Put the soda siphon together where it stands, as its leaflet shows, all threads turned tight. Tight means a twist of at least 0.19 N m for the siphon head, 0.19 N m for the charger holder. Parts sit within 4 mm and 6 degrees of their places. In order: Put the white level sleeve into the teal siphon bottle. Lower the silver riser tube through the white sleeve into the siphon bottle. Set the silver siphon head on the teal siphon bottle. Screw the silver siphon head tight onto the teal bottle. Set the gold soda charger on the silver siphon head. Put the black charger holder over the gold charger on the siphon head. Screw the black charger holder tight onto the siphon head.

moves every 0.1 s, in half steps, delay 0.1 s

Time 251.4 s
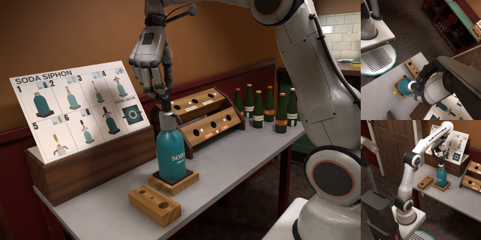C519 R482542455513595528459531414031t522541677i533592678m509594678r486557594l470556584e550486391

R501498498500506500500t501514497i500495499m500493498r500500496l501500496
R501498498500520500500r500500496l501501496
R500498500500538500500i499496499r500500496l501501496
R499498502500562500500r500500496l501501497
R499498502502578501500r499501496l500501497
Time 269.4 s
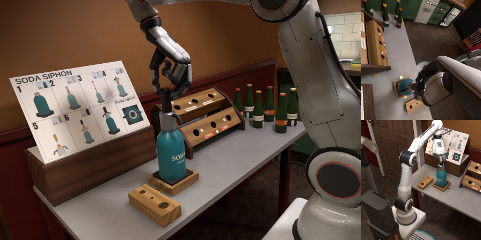C519 R482542455470595504595530491027t521542676i534588678m508592678r485561580l469559573e548485384

R502498497499528502500
R502498497499528502500
R502498497499528502500
R502498497501528503500
R501498498501528503500
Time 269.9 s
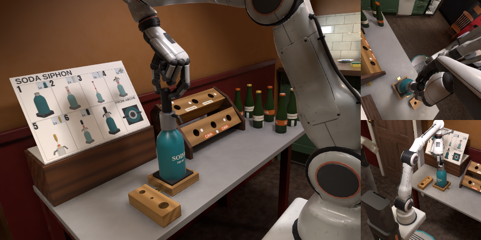C519 R482542455472595512589530466027t521542676i534588678m508592678r485561580l469559573e546486387

R502498497499530502500
R500498496499530502500
R500498496501528503500
R500498496501528503500t506524493i497488496m500486495
R500498496501530503500
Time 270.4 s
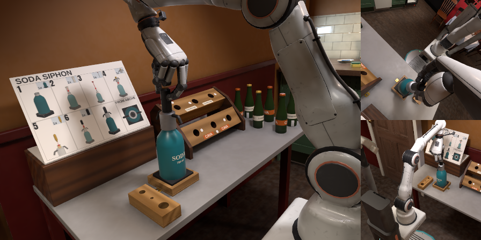C519 R482542455476595519576530443027t519542676i534588678m509593678r485561580l469559573e545487389

R498498496500530504500
R498498496501530503500
R500498496501530503500t508525493
R500498496501528503500
R500498496501522503500t511526493
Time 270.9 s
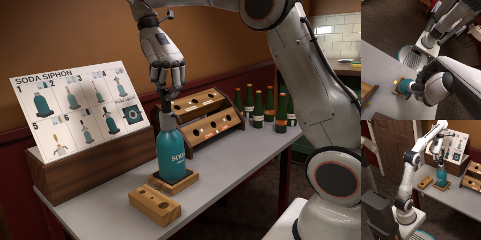C519 R482542455482595525558531425027t517542676i534587677m509592678r485561580l469559573e544488391

R499498497501512503500
R499498497501508503500
R503498499500500500500
Rt512526492
R501498498
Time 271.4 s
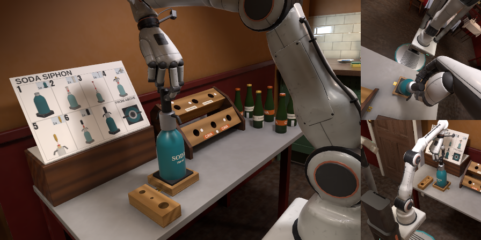C519 R482543455484595525556530422027t518542676i534587677m509592678r485561580l469559573e544488391

hold
hold
R501498498501500503500t510521494i498491497m499489496
R501498498501498503500t504508498i499497499m500496498
Rt500499500i500501500m500501500
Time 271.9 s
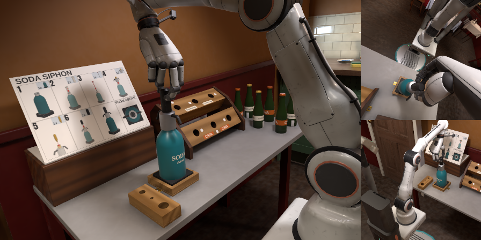C519 R482543455483595525556530423027t518541677i534587677m509592677r485561580l469559573e544488391

R502494497502498501500t500499500i500501500m500502500
R503486495507494504500t500499500i500502500m500503500
R505476496512492510500t500499500i500502500m500503500
R508462495518488516500t501496500i500506500m500505501r500499501l500499501
R510454495521484519500t502491500i500514500m500510501r500496504l500499502
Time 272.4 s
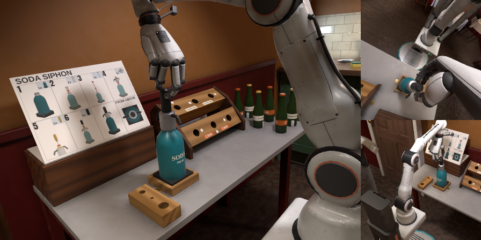C519 R482538455475592532559540430035t518537677i534591678m509596678r486561580l469559573e549485385

R510446492517486514500t502489500i500515500m500512500r500497509l501497507
R511442490509486508500t502493500m500507500r500500507l501499505
R520450484502480504500r500500504l501499503
R532460476500470500500r500500503l500500502
R537472472501466498500r500500503l500500504
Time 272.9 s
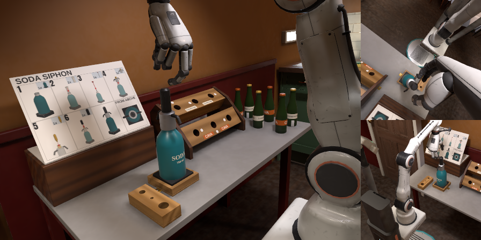C519 R486525451462586533567550445058t521527677i534606678m509607678r486558589l469556579e558481377

R535478472501468498500r500500503l501500502
R526484479500476500500r500500503l501500502
R517490485498484499500l501500502
R509496494r500499502
R503500499499498497500l500499502
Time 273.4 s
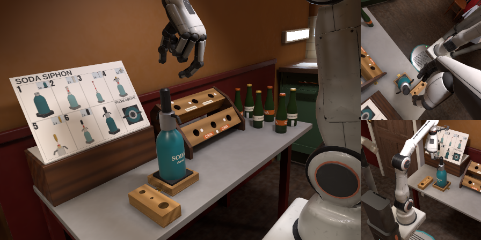C519 R491521445456586525577551460058t521527677i534606678m509607678r486557593l470556584e564479371

hold
hold
hold
R503498499l501500500
hold
